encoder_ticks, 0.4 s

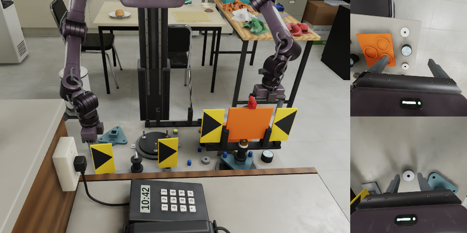R joints -5 18 -11 78 -41 -64 -39, 369 -236 30, 0 0 -100, -100 -1 0, 48. L joints -31 50 10 93 -64 -35 70, 265 453 113, 0 0 -100, 0 100 0, 110. Torso joints 931. Base. Camera 1193 -2 764, -81 7 -58, 7 100 3
1991,2254,1924,2940,1581,1319,1599,48,1697,2617,2162,3109,1321,1650,2844,110,931,0,0,2048

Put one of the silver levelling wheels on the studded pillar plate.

2004,2257,1897,2902,1619,1346,1592,48,1696,2617,2162,3109,1322,1650,2844,110,931,0,0,2048
